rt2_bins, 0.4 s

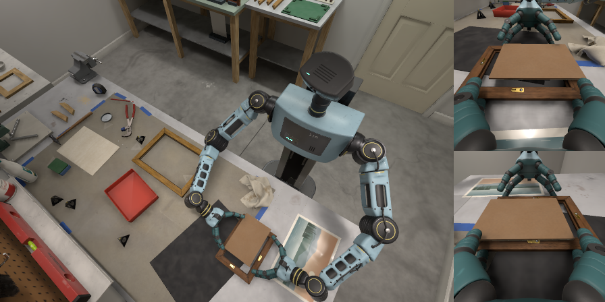R 570 -60 28, 0 88 -47, 100 0 -1, 112, tips 19 -78 124, 19 78 124, -19 78 124, -19 -76 125. L 571 105 28, -1 -88 -47, -100 1 0, 112, tips 19 78 124, 19 -78 124, -19 -79 123, -19 78 124. Base. Camera 702 73 1047, -38 -33 -86, -57 82 -6

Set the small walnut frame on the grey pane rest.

0 138 132 127 110 128 127 0 128 128 128 128 128 128 128 128 128 128 127 128 137 130 127 146 127 129 0 128 128 128 128 128 128 128 129 128 128 127 128 128 128 128
